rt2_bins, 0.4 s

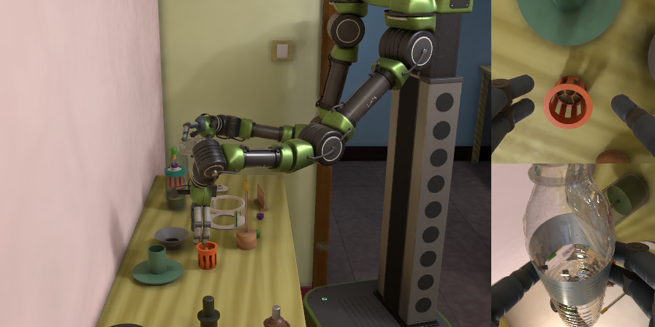R 651 -165 177, 60 73 -32, -54 8 -84, 47, tips 0 -31 144, 12 33 146, -12 33 146. L 720 346 100, 12 5 -99, 1 -100 -5, 68, tips 0 43 145, 12 -42 146, -12 -42 146. Camera 958 1827 823, -23 -91 -33, -97 24 0

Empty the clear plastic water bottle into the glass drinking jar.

0 129 123 136 153 134 129 190 128 128 128 128 128 128 128 128 128 128 128 128 128 128 128 116 128 128 128 128 128 128 128 128 128
